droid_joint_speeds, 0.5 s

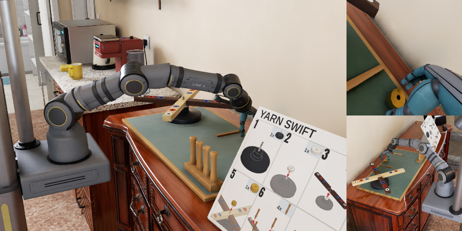R joints 34 58 25 48 0 45 -36, 664 -184 39, 0 1 -100, 99 17 0, 54, tips 13 6 105, 18 72 106, 3 72 105. Torso joints 592. Base. Camera -118 -1275 565, 38 86 -33, 91 -41 -2

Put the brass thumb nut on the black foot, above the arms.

[0.00, 0.02, 0.00, 0.00, 0.00, -0.01, 0.00, 0.39, 0.000, 0.005, 0.000, 0.001, -0.007, 0.000, 0.002, -0.008, 0.000, 0.000, 0.000, 0.000, 0.000]
